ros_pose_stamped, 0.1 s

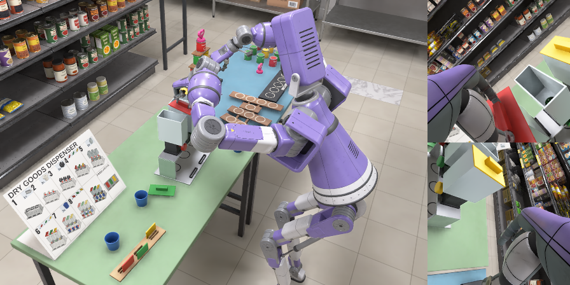R 587 -241 310, 32 -22 -92, 57 82 0, 38, tips 15 10 125, 15 83 126, 6 44 74, -10 40 66. L 538 147 366, 5 8 -100, -99 11 -4, 30, tips 15 -15 124, 15 -74 125, 7 -45 63, -10 -43 56. Base. Camera -162 1286 1248, 34 -70 -63, -89 -46 3
right_pose: {position: {x: 0.5870, y: -0.2414, z: 0.3104}, orientation: {x: 0.294, y: 0.936, z: -0.058, w: 0.187}}
right_gripper: {position: 0.0384}
right_thumb: {thumb_x: 0.0154, thumb_y: 0.0099, thumb_z: 0.1246}
right_index: {index_x: 0.0152, index_y: 0.0831, index_z: 0.1257}
right_middle: {middle_x: 0.0063, middle_y: 0.0437, middle_z: 0.0739}
right_ring: {ring_x: -0.0101, ring_y: 0.0400, ring_z: 0.0660}
left_pose: {position: {x: 0.5381, y: 0.1472, z: 0.3657}, orientation: {x: -0.666, y: 0.744, z: 0.016, w: 0.046}}
left_gripper: {position: 0.0299}
left_thumb: {thumb_x: 0.0153, thumb_y: -0.0147, thumb_z: 0.1242}
left_index: {index_x: 0.0153, index_y: -0.0743, index_z: 0.1251}
left_middle: {middle_x: 0.0066, middle_y: -0.0447, middle_z: 0.0632}
left_ring: {ring_x: -0.0103, ring_y: -0.0434, ring_z: 0.0555}
base: {forward: 0.0000, left: 0.0000, turn_left: 0.000}

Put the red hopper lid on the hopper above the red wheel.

right_pose: {position: {x: 0.5868, y: -0.2414, z: 0.3101}, orientation: {x: 0.294, y: 0.936, z: -0.058, w: 0.186}}
right_gripper: {position: 0.0383}
right_thumb: {thumb_x: 0.0145, thumb_y: 0.0095, thumb_z: 0.1246}
right_index: {index_x: 0.0151, index_y: 0.0832, index_z: 0.1257}
right_middle: {middle_x: 0.0063, middle_y: 0.0437, middle_z: 0.0741}
right_ring: {ring_x: -0.0101, ring_y: 0.0402, ring_z: 0.0652}
left_pose: {position: {x: 0.5745, y: 0.1613, z: 0.3570}, orientation: {x: -0.715, y: 0.696, z: 0.021, w: 0.055}}
left_gripper: {position: 0.0145}
left_thumb: {thumb_x: 0.0157, thumb_y: -0.0297, thumb_z: 0.1221}
left_index: {index_x: 0.0169, index_y: -0.0591, index_z: 0.1220}
left_middle: {middle_x: 0.0066, middle_y: -0.0447, middle_z: 0.0631}
left_ring: {ring_x: -0.0103, ring_y: -0.0429, ring_z: 0.0559}
